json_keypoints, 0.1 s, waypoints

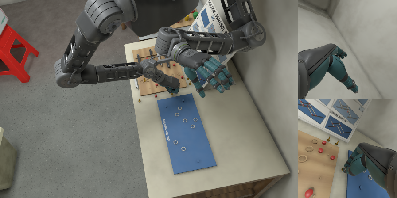R 98 -36 33, 0 0 -100, 65 76 0, 0, tips 15 37 125, 16 54 126, 6 44 71, -10 40 63. L 446 -154 505, 84 0 -55, -55 0 -84, 96, tips 15 12 123, 21 -106 124, 4 -106 125, -13 -107 122. Base. Camera 702 -471 1048, -52 25 -82, 57 82 -11
{"right": {"points": [97.6, -36.0, 152.9, 91.0, -43.1, 32.9, 104.0, -27.9, 32.9], "thumb": [14.6, 37.2, 124.6], "index": [16.3, 53.6, 126.0], "middle": [6.4, 43.8, 70.8], "ring": [-10.2, 40.3, 63.3]}, "left": {"points": [345.7, -153.8, 570.8, 414.3, -154.0, 456.4, 477.9, -154.5, 553.4], "thumb": [15.0, 12.0, 123.1], "index": [21.1, -105.7, 124.2], "middle": [4.0, -106.2, 125.3], "ring": [-12.6, -106.9, 121.5]}, "base": [0.0, 0.0, 0.000]}

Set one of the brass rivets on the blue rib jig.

{"right": {"points": [97.7, -35.9, 167.9, 91.1, -43.2, 47.9, 104.0, -27.9, 47.9], "thumb": [14.9, 41.3, 123.6], "index": [16.7, 49.4, 124.7], "middle": [6.3, 43.8, 70.4], "ring": [-10.2, 41.1, 62.6]}, "left": {"points": [346.2, -154.0, 572.0, 414.0, -154.3, 457.3, 478.3, -154.2, 553.9]}, "base": [-0.2, 0.1, 0.000]}
